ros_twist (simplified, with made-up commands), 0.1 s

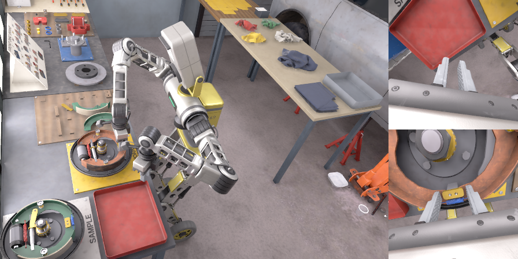R 362 42 97, -1 0 -100, 2 -100 0, 49. L 329 342 234, 0 0 -100, -76 -65 0, 19. Base. Camera 572 998 1165, -38 -62 -68, -91 36 18

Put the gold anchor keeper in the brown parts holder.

right_twist: {linear: {x: 0.000, y: 0.000, z: 0.000}, angular: {x: 0.00, y: 0.00, z: 0.00}}
right_gripper: {position: 0.009}
left_twist: {linear: {x: 0.000, y: 0.000, z: 0.000}, angular: {x: 0.00, y: 0.00, z: 0.00}}
left_gripper: {position: 0.019}
cmd_vel: {linear: {x: 0.000, y: 0.000}, angular: {z: 0.00}}
